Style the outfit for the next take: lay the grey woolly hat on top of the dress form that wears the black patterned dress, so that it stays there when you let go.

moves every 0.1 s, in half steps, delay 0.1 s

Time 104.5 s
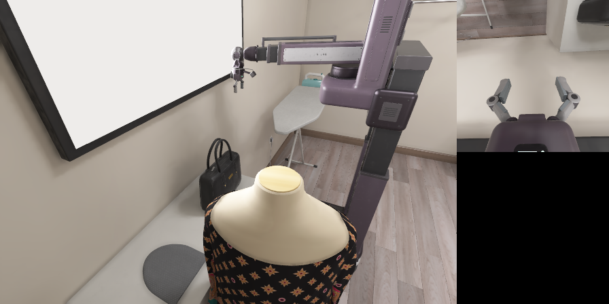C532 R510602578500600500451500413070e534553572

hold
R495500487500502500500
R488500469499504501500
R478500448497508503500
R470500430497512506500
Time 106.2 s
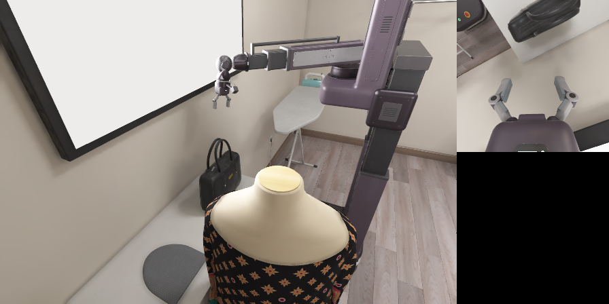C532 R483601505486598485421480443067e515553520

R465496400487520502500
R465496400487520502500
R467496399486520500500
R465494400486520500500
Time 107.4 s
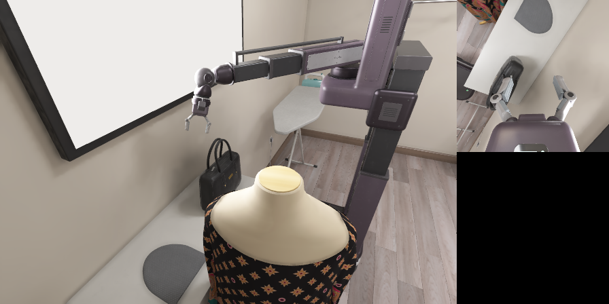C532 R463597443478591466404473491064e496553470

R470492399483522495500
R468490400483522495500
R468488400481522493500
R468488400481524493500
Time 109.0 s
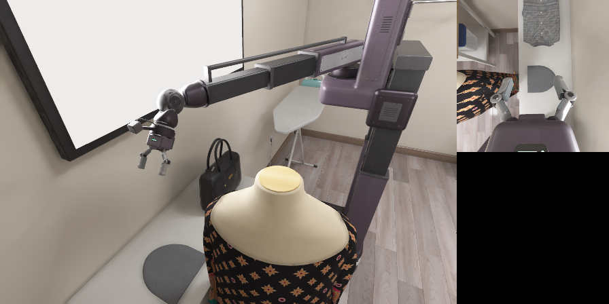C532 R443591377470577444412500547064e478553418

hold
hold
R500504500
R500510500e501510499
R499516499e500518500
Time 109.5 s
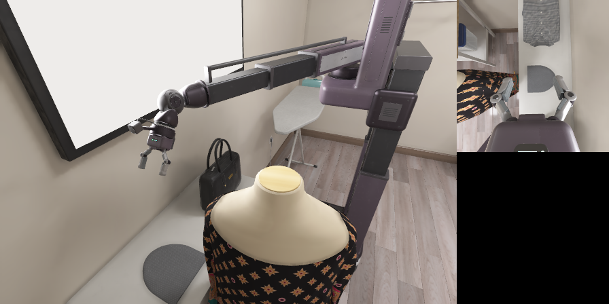C532 R443592377470577444412500547064e478554418

R499524499e500524500
R500530500e501530501
R500536503e501538501
R499542501e500540500
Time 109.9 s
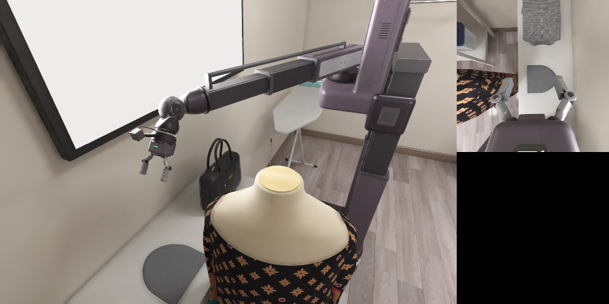C532 R443598377470577444412500547064e477560418

R500548500e500544497
R500554500e498544496
R500556500e498544496
R500554500e500544497
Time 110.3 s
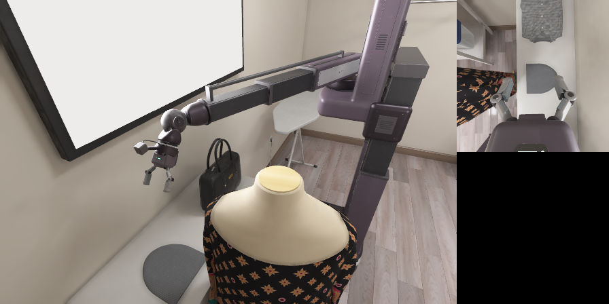C532 R442608377471578445412500547064e477570418

R500554500e501544499
R500554500e501544499
R500552500e500544500
R500552500e501544501
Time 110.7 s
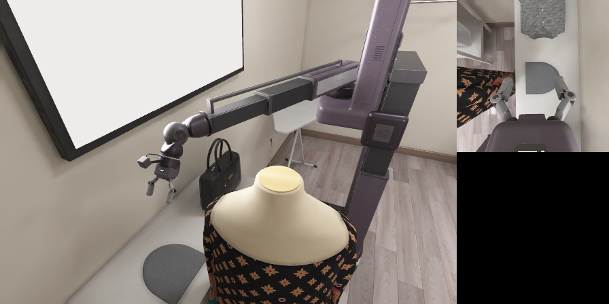C532 R443618376471578445412500547064e477580418

R499554501e500544500
R499554501e500544500
R500554500e501544499
R500550500e503544500
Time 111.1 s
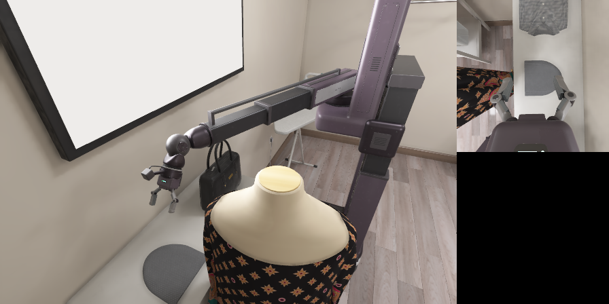C532 R442630377471579445412500547064e477590418

R500552500e503544500
R501552501e500544500
R500554500e501544499
R500554500e500544497
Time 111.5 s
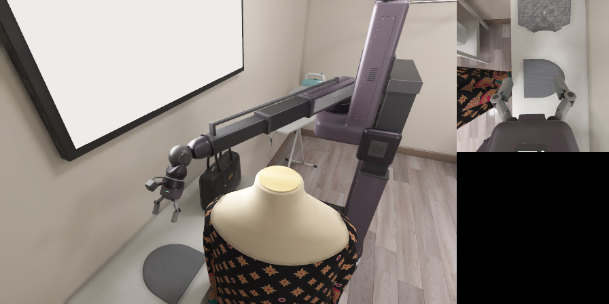C532 R443638377471578445412500547064e477600418

R500552500e500544500
R500552500e501544501
R499552501e500544500
R499552501e500544500
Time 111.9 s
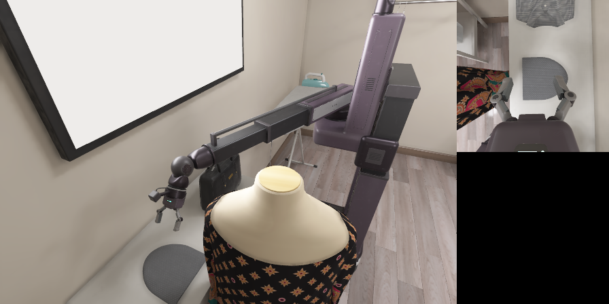C532 R442648377471578445412500547064e477610418

R500554500e501544499
R500554500e501544499
R500552500e501544499
R500554500e500544500
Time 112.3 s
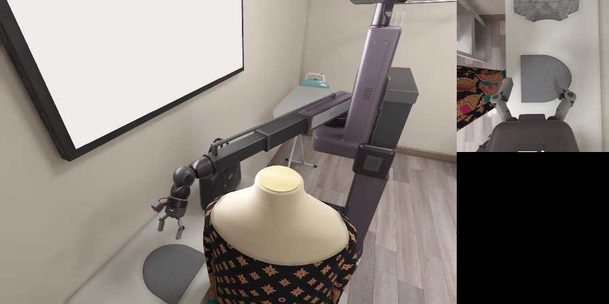C532 R442658377471578445412500547064e477620418

R501552501e501544499
R500552500e501544499
R499554501e500544500
R499552501e500544500
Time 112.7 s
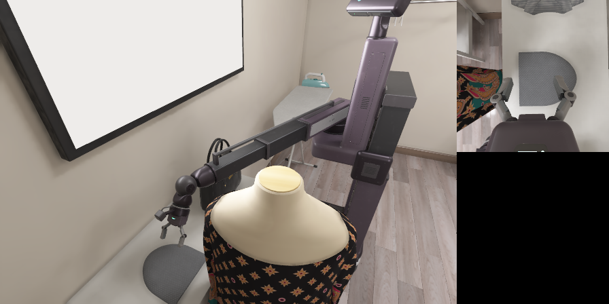C532 R442668377471578445412500547064e477630418

R500554500e501544499
R500552500e501544499
R500552500e501544499
R500552500e501544501
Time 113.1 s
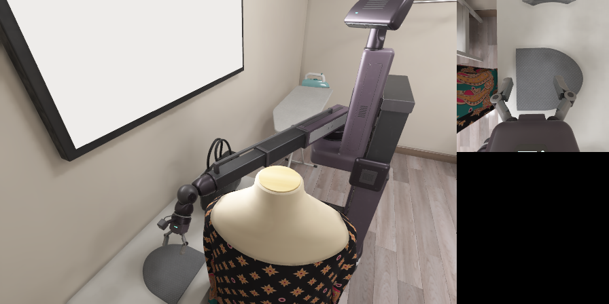C532 R442678377471578445412500547064e477640418

R500550500e501544501
R500544500e503544503
R500538500e504542504
R500530500e503532503
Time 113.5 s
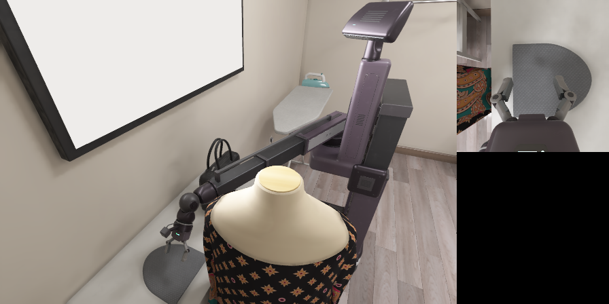C532 R443688376470577444412500547064e477650418

R499520501e501520501
R499512501e501512501
hold
hold
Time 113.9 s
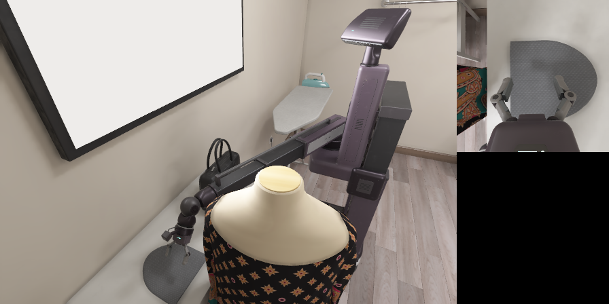C532 R442691377470577444412500547064e477653418

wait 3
R501506501e503508500
R501520501e503522500
R500538500e501536499
R499552499e498544496
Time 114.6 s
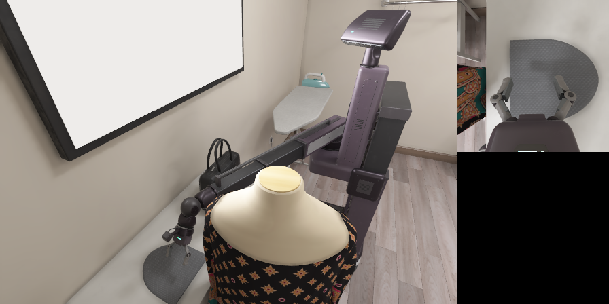C532 R443693377470577444412500547064e477657418

R500556500e498546496
R500554500e500544497
R500546500e501544501
R500532500e503536503
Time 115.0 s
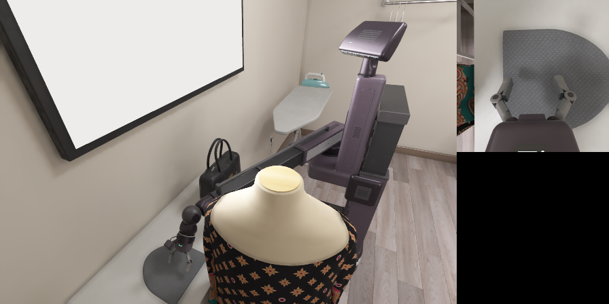C532 R442704377471578445412500547064e477667418

hold
hold
hold
hold
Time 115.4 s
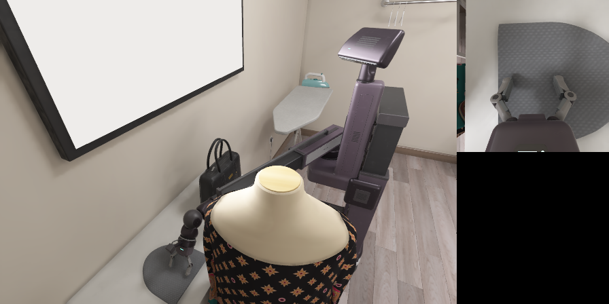C532 R443707377470577444412500547064e477669418

hold
hold
R500504500501502499500
R500508500506500497500
R500510500508500497500
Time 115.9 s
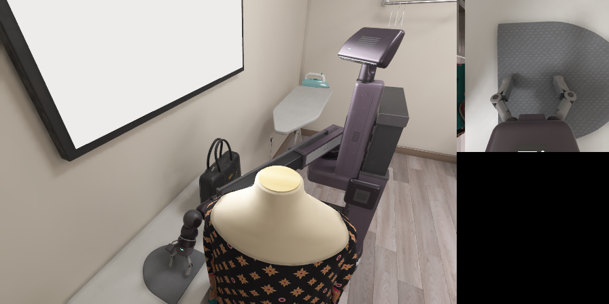C532 R443708377471578445412500547064e477669418

R499508501510500496500
R500508503510500496500
R500500500500500500500
hold
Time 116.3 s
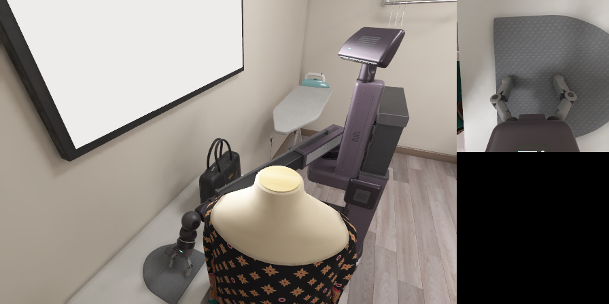C532 R443708377472581448412500547064e476669416

hold
hold
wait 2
R499500499499500501490
R499500499499500501490
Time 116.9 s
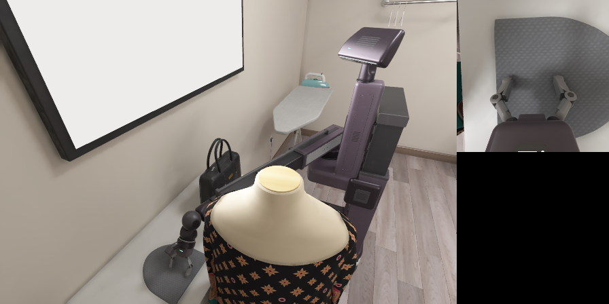C532 R442708377472581448412500547064e477669417

R500500500500500500490
R500500500500500500490
R499504499500500500490
R499504499501500499490
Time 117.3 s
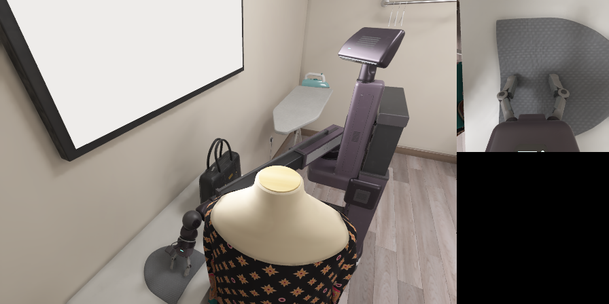C532 R443708377471580447412500547047e477669417

R497504497501500499490
R496506499503500500490
R497506497503500500490
R496508496503500500490
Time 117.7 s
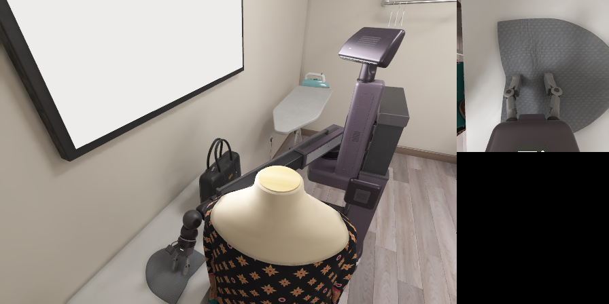C532 R443707377471580447412500548033e477669417

R494508497501500499490
R494508497501500499490
R494510497503498500490
R496510496503498500490
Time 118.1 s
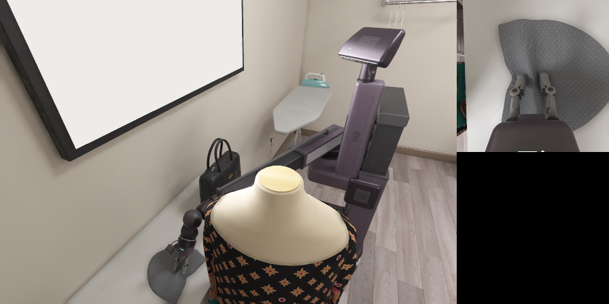C532 R443707377471579446412500547019e477669417

R494510497504500498490
R494510497504500498492
R496510496504500498493
R496510496503500500494
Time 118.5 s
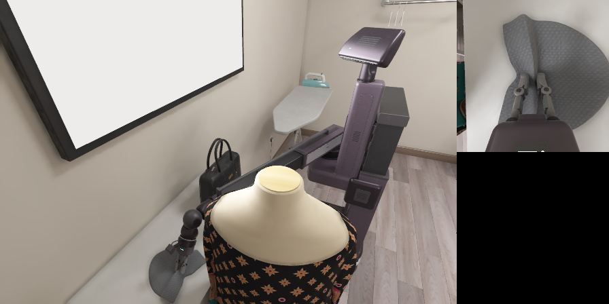C532 R443707377471580447412500547011e477669417

R493510496503500500494
R493510496504500498495
R496510496504500498495
hold
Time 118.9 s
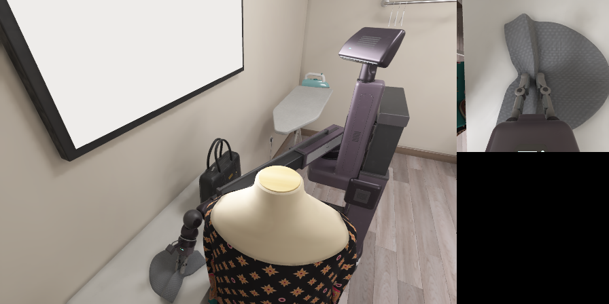C532 R443707377471580447412500548010e477669417

hold
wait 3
R494504497
R494498497
R496490496e496482496
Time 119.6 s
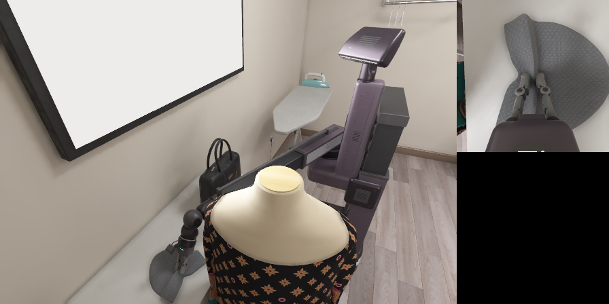C532 R443707377471580448412500548009e477668417

R496478496e496476496
R497468497e496468499
R500460500e499460501
R500454500e500458503
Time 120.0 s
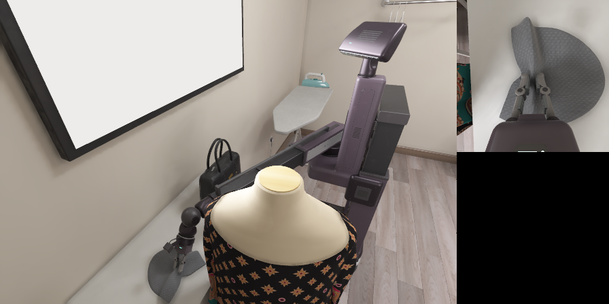C532 R442701377471581448412499548009e477662416

R500448500e502454504
R500444500e502454507
R501440501e503456508
R501442501e503456506
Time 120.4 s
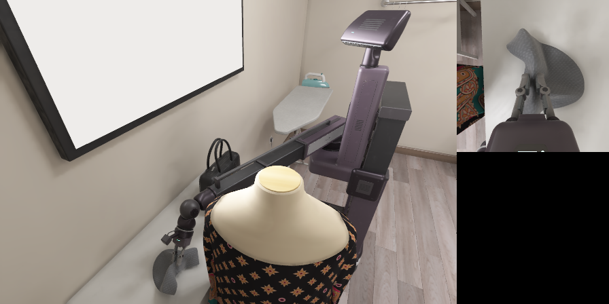C532 R442690377471580447412499548009e477652417

R500444500e500456503
R499446499503498497500e499456501
R500444500e499456501
R500444500e500456503
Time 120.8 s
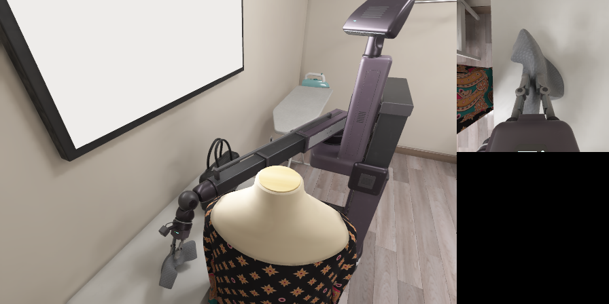C532 R442680377471579446412500547009e477642417

R500446500e501456501
R500446500e500456500
R500446500e501456501
R500444500e501456501
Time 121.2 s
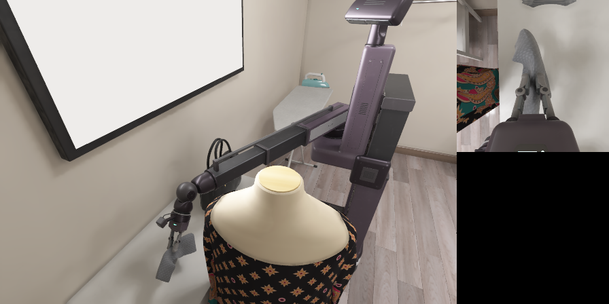C532 R442670377471579446412500547009e477632417

R500444500e501456501
R500448503e500456500
R500446503e500456500
R500446500e501456501
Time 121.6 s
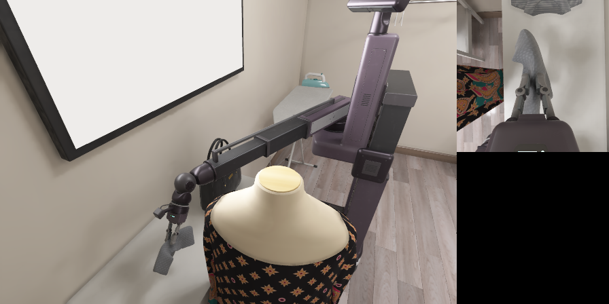C532 R442660377471579446412500547009e477622417

R500444500e500456500
R500444500e501456501
R500448500e500456500
R500448500e500456500
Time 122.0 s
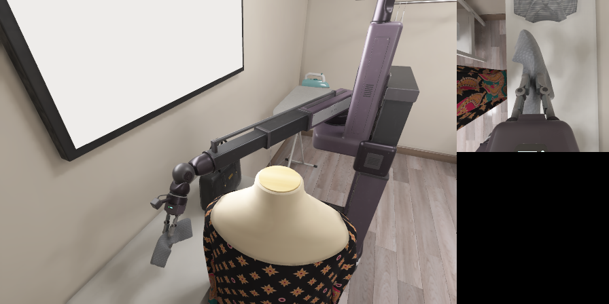C532 R442650377471579446412500547009e477612417

R500448500e500456500
R500446500e501456501
R500444500e501456501
R500446500e501456501
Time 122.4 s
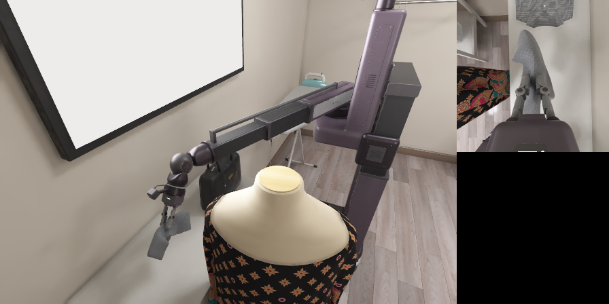C532 R442640377471579446412500547009e477602417

R499444501e501456501
R499446501e500456500
R500446500e500456500
R500446500e501456501
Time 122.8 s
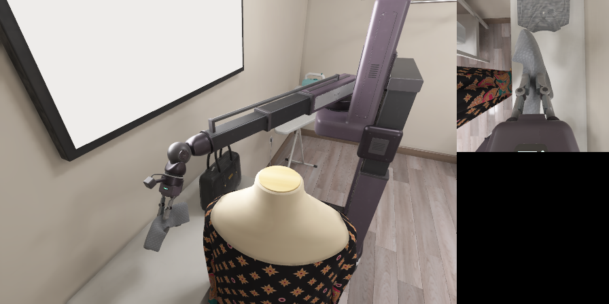C532 R442630377471579446412500547009e477592417

R500448500e501456501
R501446501e501456501
R501446501e501456501
R500446500e501456501
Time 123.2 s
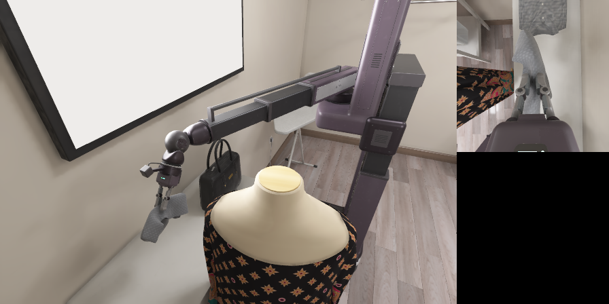C532 R443620377471579446412500547009e477582417

R500448500e499456499
R500454500e498456496
R500462500e498460496
R500472500e497470497
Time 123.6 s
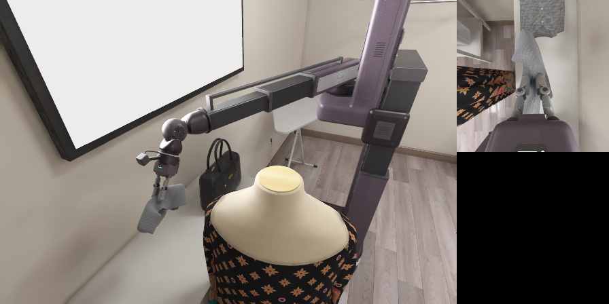C532 R442611377472580447412500547009e477572417

R500482500e500482500
R500490500e500490500
R500494500e500496500
hold
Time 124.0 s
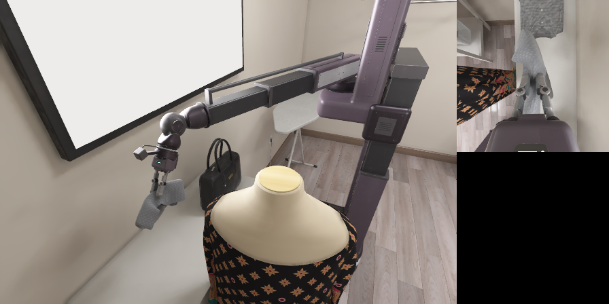C532 R442608377472580448412500547009e477569417

hold
hold
hold
hold
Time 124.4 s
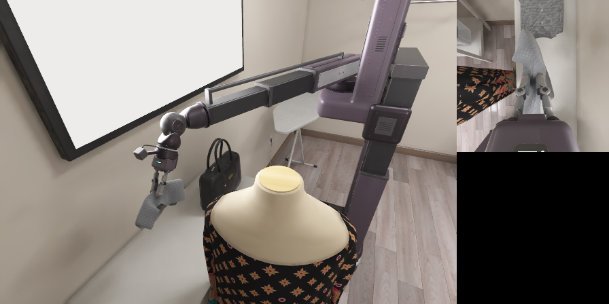C532 R442608377472580448412500547009e477569417

hold
hold
R499494501e500494500
R499480501e500480500
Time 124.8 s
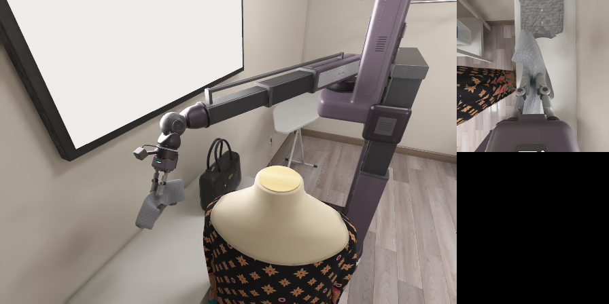C532 R442608377472580448412500547009e477569417

R501462501e501466501
R501448501e503456503
R500440500e503454506
R500444500e502456504
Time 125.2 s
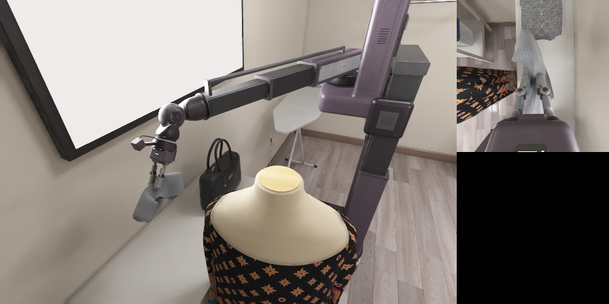C532 R443599377471580447412500547009e477560417

R500446500e501456501
R500446500e501456501
R500448500e500456500
R499454501e499456499
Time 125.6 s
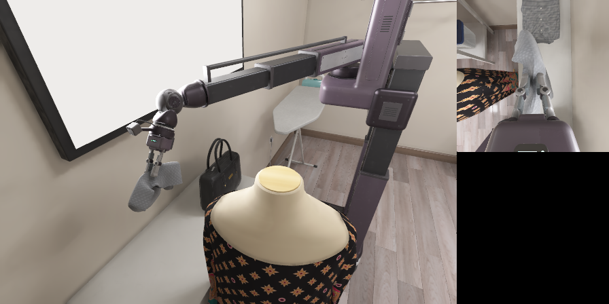C532 R443589377471579446412500547009e477550417

R499470501e498466496
R500488500
hold
hold
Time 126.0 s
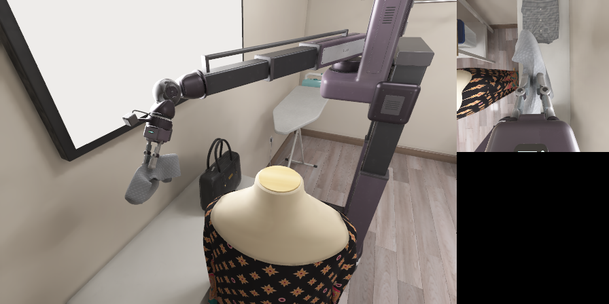C532 R442585377472580448412500547009e477546417

hold
hold
hold
hold
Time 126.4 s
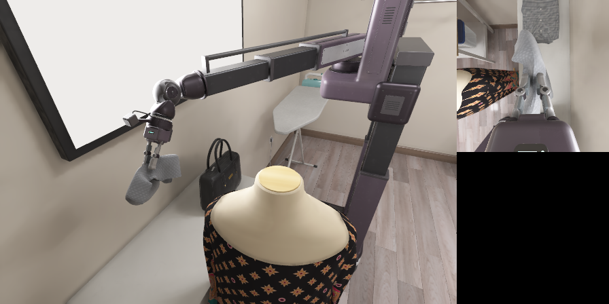C532 R442585377472580448412500547009e477546417

hold
hold
hold
hold
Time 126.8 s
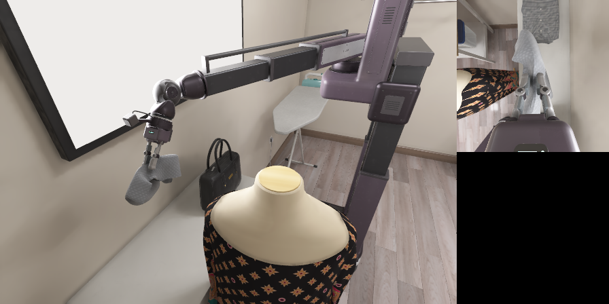C532 R442585377472580448412500547009e477546417

hold
hold
hold
hold
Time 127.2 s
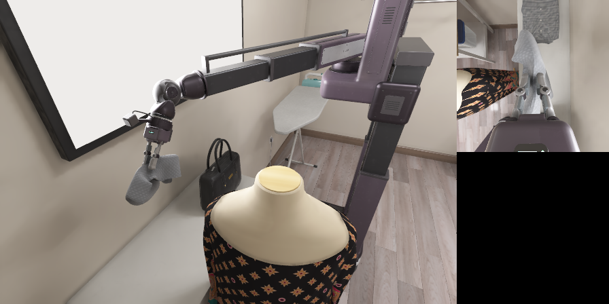C532 R442585377472580448412500547009e477546417

R507492498496502504500
R518484495490506510500
R531474494483508515500
R541468492481510517500
